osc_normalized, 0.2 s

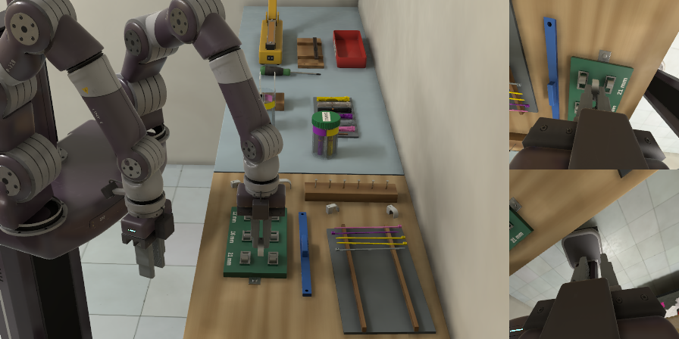R 307 -167 117, 0 0 -100, 0 -100 0, 24. L 422 60 63, 0 0 -100, -92 -38 1, 11. Base. Camera 930 -1055 920, -37 79 -49, 91 42 0

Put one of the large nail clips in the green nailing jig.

[0.000, 0.000, 0.000, 0.000, 0.000, 0.000, 0.48, 0.046, 0.017, -0.005, 0.000, 0.000, 0.000, 0.99, 0.000, 0.000, 0.000]
